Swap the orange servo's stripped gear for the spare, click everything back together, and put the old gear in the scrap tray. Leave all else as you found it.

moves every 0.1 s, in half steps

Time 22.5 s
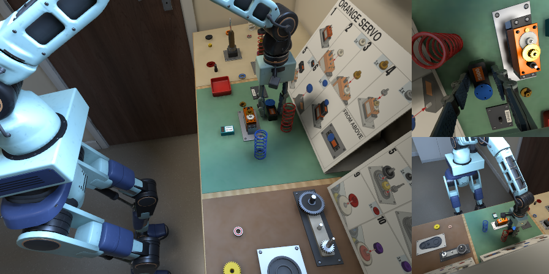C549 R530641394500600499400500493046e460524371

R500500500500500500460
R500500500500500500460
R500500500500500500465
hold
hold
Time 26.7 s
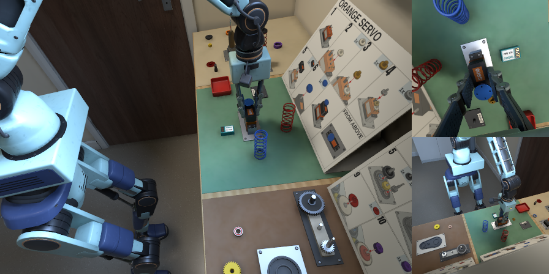C549 R512629384500600500400500493029e448502365

R500496500
R500492500
hold
hold
R500492500500500500517
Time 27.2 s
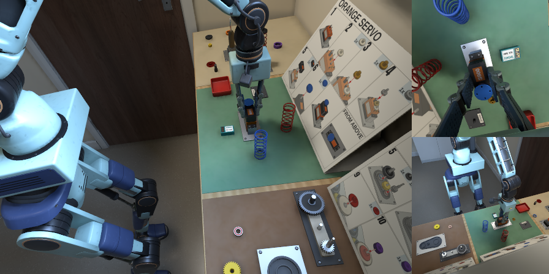C549 R512629384500600500400500493029e448502365

hold
hold
hold
hold
hold
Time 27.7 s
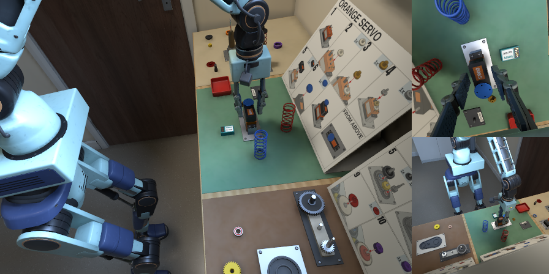C549 R512628384500600500400500493046e448502365

R500490500
R500470500
R500456503
R498456506
R498464513500500500480
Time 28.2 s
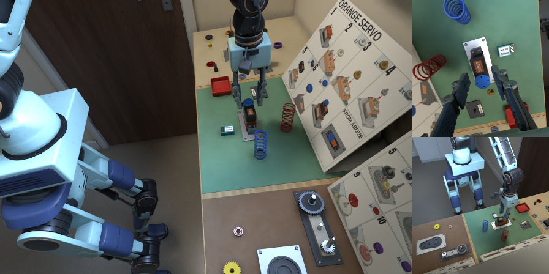C549 R512620384500600500400500493046e445498364

R499470519
R497482525
R495496531
R496508534e500508524
R496516537
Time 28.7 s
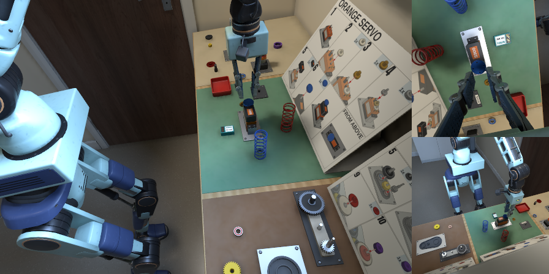C549 R511617392500600499400500493026e443497368

R495524543
R496534548
R494542550
R494542547
R495542538
